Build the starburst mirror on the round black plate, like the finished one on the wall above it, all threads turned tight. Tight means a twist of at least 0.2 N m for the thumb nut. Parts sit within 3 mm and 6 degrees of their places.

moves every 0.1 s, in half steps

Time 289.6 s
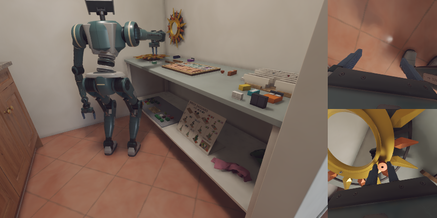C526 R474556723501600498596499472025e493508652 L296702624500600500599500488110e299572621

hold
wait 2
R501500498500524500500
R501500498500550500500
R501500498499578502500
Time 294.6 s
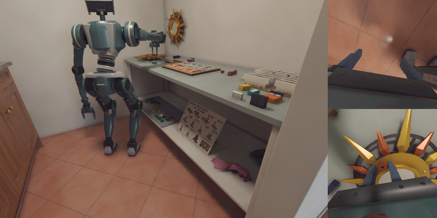C526 R474557722500600500403500474033e494511651 L296702624500600500599500488110e299572621

R500500500501382498500
R500500500500382500500
R500500500500384500500
R500500500500382500500
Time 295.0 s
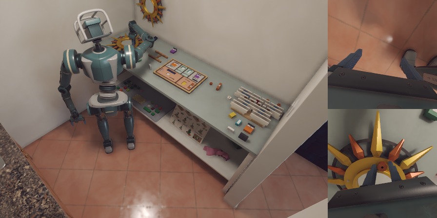C548 R429781717500600500488500401033e472735655 L294926564500600500598500521110e298796563

R500500500501382498500
R500500500501382498500
R500500500500382500500
R500500500500382500500
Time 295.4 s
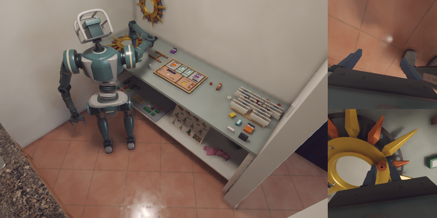C548 R429781717500600500567500425033e472734656 L294926564500600500598500521110e298796563

R500500500500382500500
R500500500501382498500
R500500500501386498500
R500500500500406500500
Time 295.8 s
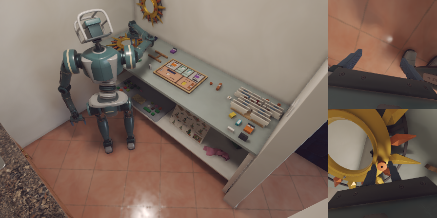C548 R429781717500600500600500498033e472733656 L294926564500600500598500521110e298796563

R500500500500432500481
R500500500500462500500
hold
hold
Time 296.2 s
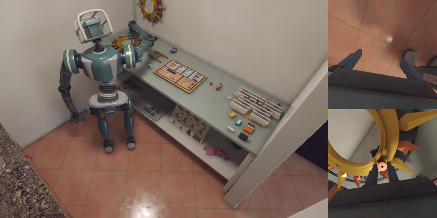C548 R429781717500600500598500522026e472733656 L294926564500600500598500521110e298796563

hold
hold
R501500498500524500500
R501500498500552500500
R500500500500582500500
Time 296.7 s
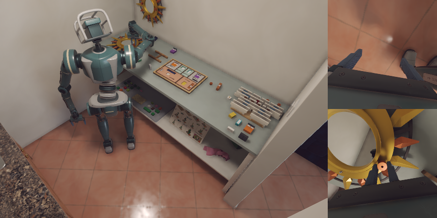C548 R429781717500600500600500498026e472733656 L294926564500600500598500522110e298796563

R500500500499604502500
R502500501499616502500
R502500501499618502500
R503500500499618502500
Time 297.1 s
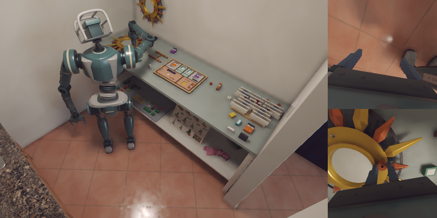C548 R429782717500600500567500425026e472733656 L294926564500600500598500521110e298796563

R503500500499618502500
R503500500500618500500
R503500500500618500500
R503500500500618500500
